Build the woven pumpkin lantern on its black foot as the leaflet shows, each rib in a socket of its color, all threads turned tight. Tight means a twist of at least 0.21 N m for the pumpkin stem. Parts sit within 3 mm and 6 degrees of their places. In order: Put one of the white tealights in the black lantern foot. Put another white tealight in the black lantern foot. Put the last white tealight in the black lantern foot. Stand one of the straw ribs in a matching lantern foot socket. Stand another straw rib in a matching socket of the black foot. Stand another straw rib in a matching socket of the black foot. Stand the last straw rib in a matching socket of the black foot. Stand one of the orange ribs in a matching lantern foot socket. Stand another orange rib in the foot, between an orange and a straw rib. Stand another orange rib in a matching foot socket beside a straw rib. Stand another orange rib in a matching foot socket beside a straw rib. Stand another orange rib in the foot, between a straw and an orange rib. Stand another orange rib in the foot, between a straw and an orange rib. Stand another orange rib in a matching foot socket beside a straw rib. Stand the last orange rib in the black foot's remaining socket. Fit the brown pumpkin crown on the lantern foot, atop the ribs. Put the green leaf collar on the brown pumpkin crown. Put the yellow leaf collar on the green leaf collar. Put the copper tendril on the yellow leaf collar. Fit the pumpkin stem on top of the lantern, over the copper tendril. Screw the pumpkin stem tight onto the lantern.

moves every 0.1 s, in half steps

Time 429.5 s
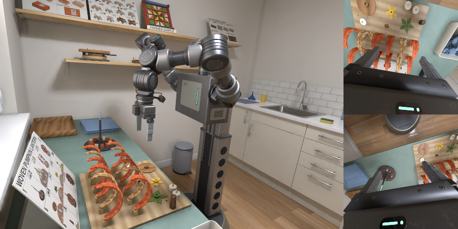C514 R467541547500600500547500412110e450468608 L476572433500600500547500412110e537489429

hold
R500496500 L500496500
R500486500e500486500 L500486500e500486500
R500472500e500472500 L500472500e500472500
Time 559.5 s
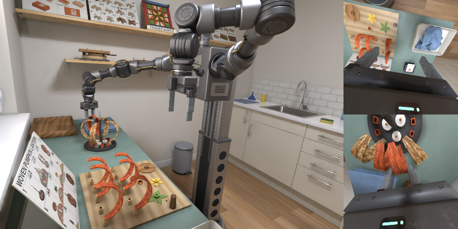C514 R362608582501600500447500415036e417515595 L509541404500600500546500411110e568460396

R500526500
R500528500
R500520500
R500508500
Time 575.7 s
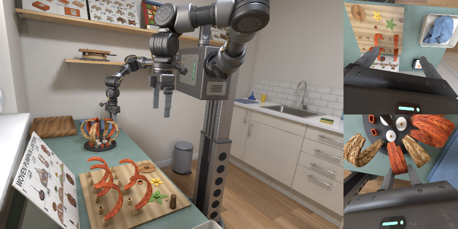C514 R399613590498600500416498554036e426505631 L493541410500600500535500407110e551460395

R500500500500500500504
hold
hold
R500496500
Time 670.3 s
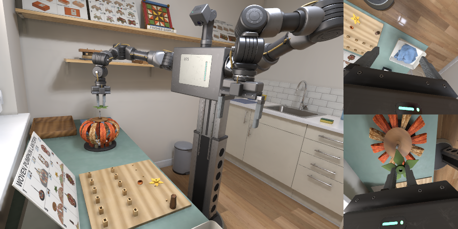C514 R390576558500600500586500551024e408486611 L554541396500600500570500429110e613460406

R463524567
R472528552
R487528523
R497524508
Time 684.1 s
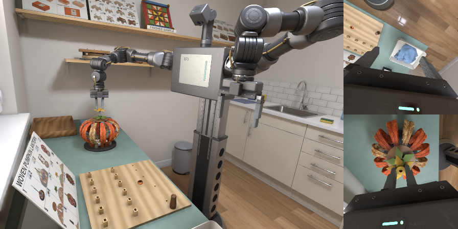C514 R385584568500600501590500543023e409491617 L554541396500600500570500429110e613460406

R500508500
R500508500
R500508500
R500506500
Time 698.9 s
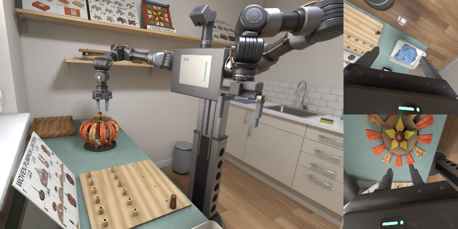C514 R397584549500600501567500574044e405488602 L554541396500600500570500429110e613460406

R568550393498436499500
R571550393498436499500
R570548395498436499500e495520377
R570548392498434499500e505520367
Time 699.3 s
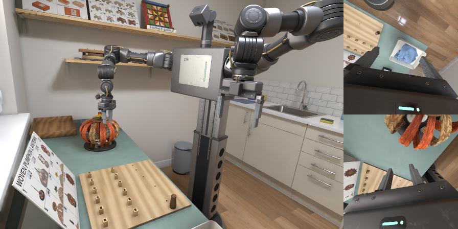C514 R411594528500600501528499596044e403493578 L554541396500600500570500429110e613460406

R568548391499434502500
R568550391499436502500
R570550392500436500500
R568548393498436499500
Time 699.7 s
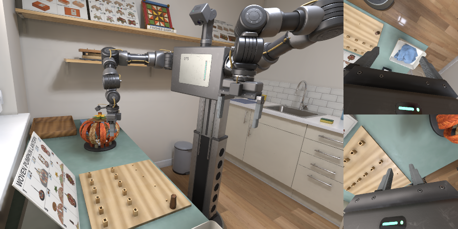C514 R425605506500600501482499598044e408499552 L554541396500600500570500429110e613460406

R570548395498436499500
R568548393497436500500e561534383
R570548392499436502500e573530384
R568548393499436502500e582532389
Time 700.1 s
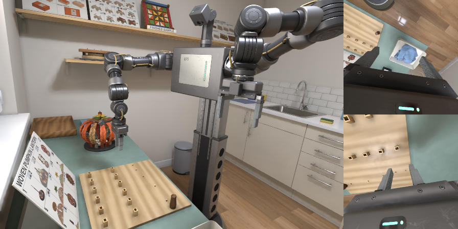C514 R438613487500600500445500584044e421507528 L554541396500600500570500429110e613460406

R565544398500440500500e586532403
R559542409500446500500
R546532429499456502500
R531522451497470500500e547532466
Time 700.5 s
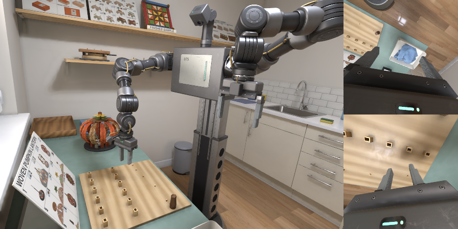C514 R452623465500600501414499552044e438513510 L554541396500600500570500429110e613460406

R514510475497484500500e520522488
hold
hold
hold
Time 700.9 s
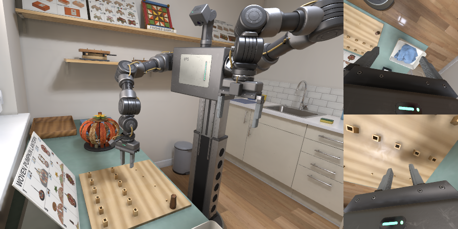C514 R454625462500600500411500546044e441516508 L554541396500600500570500429110e613460406

R500500500
hold
B500500503
B500500513
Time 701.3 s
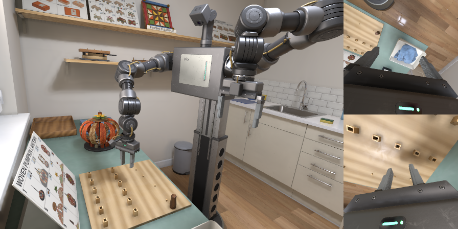C514 R454625462500600500411500546044e441516508 L554541396500600500570500429110e613460406

B500500528
R504498498 L504500501 B500500544
B500500557
R505498497 L508500499 B500500567
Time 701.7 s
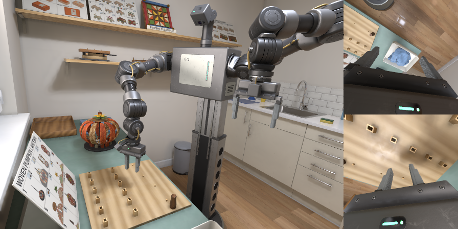C514 R462625453500600499407500538044e446516496 L568541397500600500576500435110e629460414

B500500572
R500500500 B500500577
B500500577
B500500574
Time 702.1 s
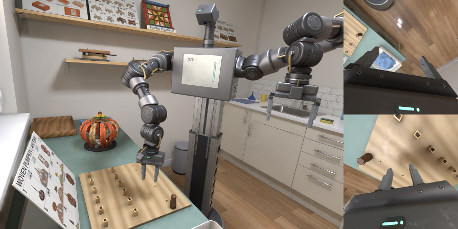C514 R488625434500600500401500515044e460516474 L604541404500600500589500455110e656460432

B500500568
B500500558
B500500547
R496500502 B500500533
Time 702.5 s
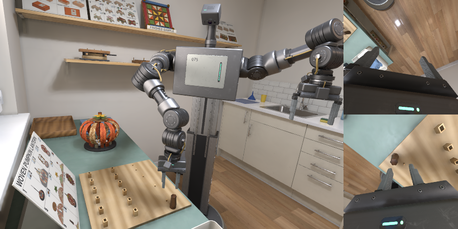C514 R507625424500600500400500499044e475516458 L626541413500600500595500470110e675460451

L496500499 B500500517
R494500501 L494500498
R494500501
L496498499
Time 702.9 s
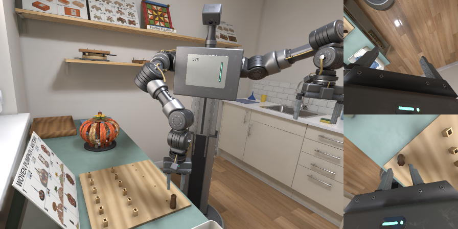C514 R512624422500600500400500494044e477516456 L632541416500600500597500474110e678460455

hold
hold
R500502500
R500516497
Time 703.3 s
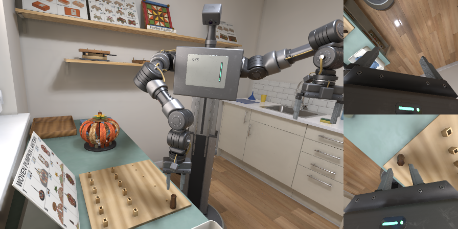C514 R512625422500600499400500494044e477516456 L632541416500600500597500474110e677460455

R497534495500502500500
R497554495e517554511
R497566495500502500500e523566516
R500566500e529564515
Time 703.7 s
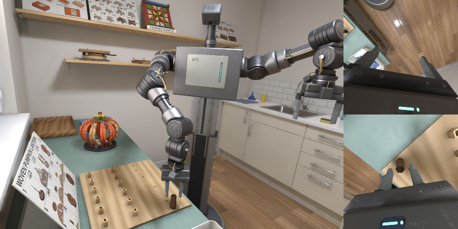C514 R511633421500600500400500495044e480526458 L632541416500600500597500474110e677460455

R501552498e523550516
R500542500e520542513
R500532500e516534512
R500516500
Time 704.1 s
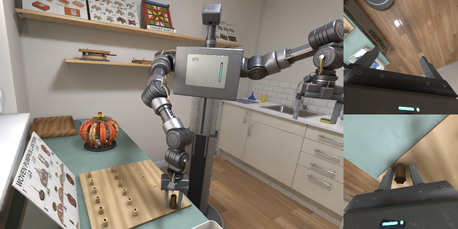C514 R511644421500600500400500496044e485535461 L632541416500600500597500474110e677460455

hold
R500500500500500500500
R500500500500500500460
R500500500500500500460
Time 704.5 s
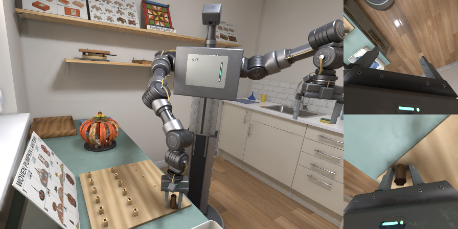C514 R511644421500600500400500496041e485535461 L632541416500600500597500474110e677460455

R499500502500500500460
R499500502500500500466
hold
hold
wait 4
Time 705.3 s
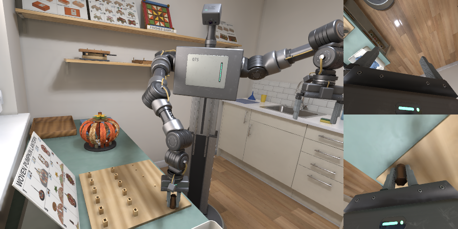C514 R511645421500600500400500496026e485535461 L632541416500600500597500474110e677460455

R500478500
R498452499
R496420499
R489400504501496498500
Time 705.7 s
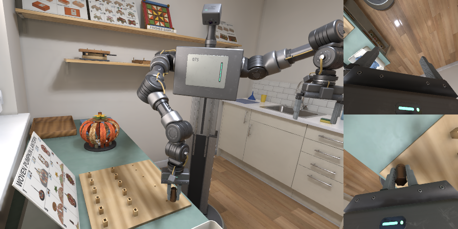C514 R511633421500600499400500495026e480529459 L632541416500600500597500474110e677460455

R458394508501482498500
R422400515502468501500
R394418521502458501500
R376432525503452500500
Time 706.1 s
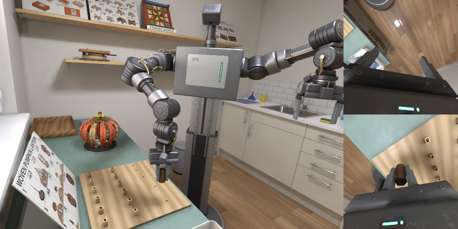C514 R495614424500600499404499472026e461512458 L632541416500600500597500474110e677460455

R369442527503448500500e394428534
R371444526501448498500e404424539
R373442525500448500500e409430548
R372440527500448500500e405448560
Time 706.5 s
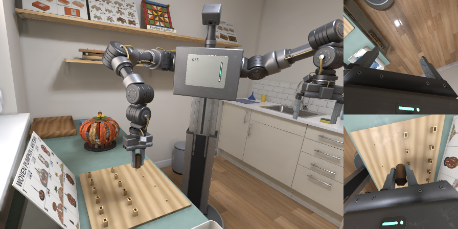C514 R469603429500600499420500440026e440497466 L632541416500600500597500474110e677460455

R372442527502448501500e412460563
R371440526502448501500e414468570
R371444526502448501500
R373446525500450500500e437472567
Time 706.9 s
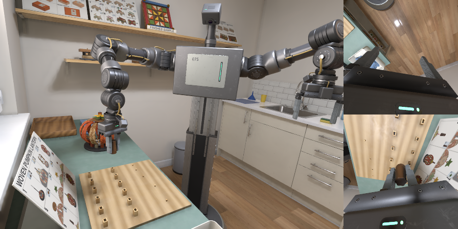C514 R442591434500600500447500415026e423489480 L631541416500600500597500474110e677460455

R373442523500448500500e444470568
R376442525500448500500e451484563
R382444524502452501500e462478554
R389450522502456501500
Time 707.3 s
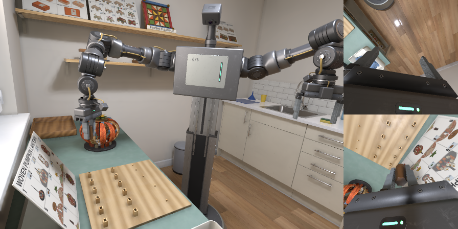C514 R417579439501600500480500402026e412484493 L632541416500600500597500474110e677460455

R414462516502464501500
R440472512500474500500
R469484507500486500500
hold
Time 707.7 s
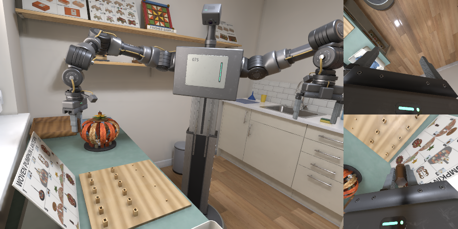C514 R406574440501600500495500400026e410481497 L632541416500600500597500474110e677460455

R500500500
hold
hold
hold
B500500498
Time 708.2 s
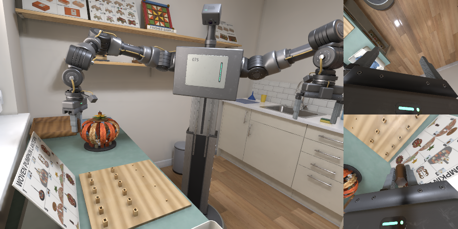C514 R406574440501600500495500400026e410481497 L632541416500600500597500474110e677460455

B500500490
B500500478
R498500503 L497500500 B500500465
L494498501 B500500454
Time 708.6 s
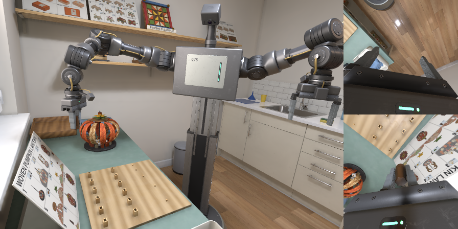C514 R399574451500600500488500401026e408481505 L622541411500600500595500467110e672460448

R493502505 B500500444
L494498501 B500500436
B500500429
R502498501 B500500424
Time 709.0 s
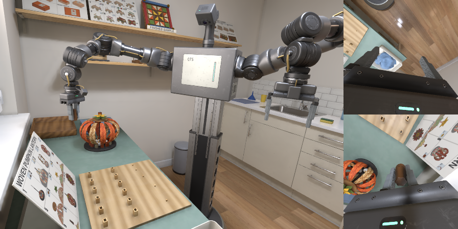C514 R383574483501600500470500405026e402481533 L594541401500600500587500450110e652460429

R500498503 B500500420
B500500418
B500500416
B500500419
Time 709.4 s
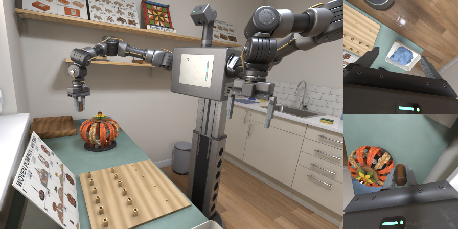C514 R373574526501600499448500414026e403481570 L559541396500600500573500431110e621460410

B500500424
R503498500502500501500 B500500428
B500500435
R501498498 B500500445
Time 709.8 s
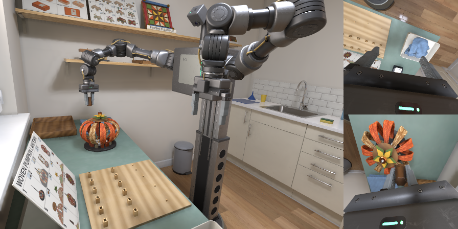C514 R371574559500600500434500425026e410481600 L531541398500600500559500419110e591460399

R500500497 B500500454
B500500465
R502500497 L504500498 B500500477
R502498497 B500500489
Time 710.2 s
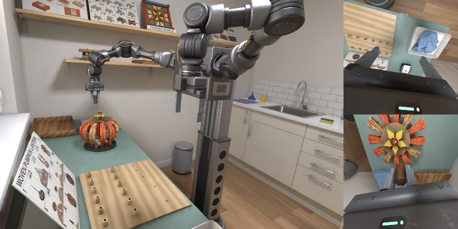C514 R374575579500600500426500433026e417481615 L515541402500600500550500413110e575460396

R502496494 L505500497
hold
R500498497
hold
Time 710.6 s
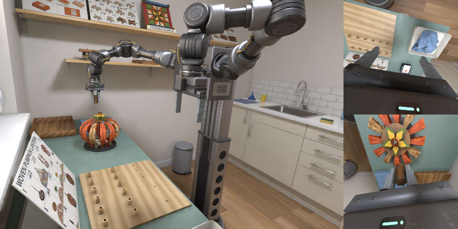C514 R374574578500600500426500433026e417481616 L515541401500600500550500413110e575460396

hold
hold
hold
hold
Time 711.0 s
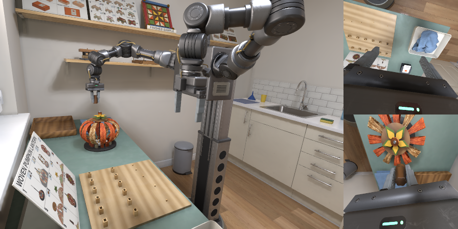C514 R374574579500600500426500433026e417481615 L515541402500600500550500413110e575460396

hold
hold
hold
hold
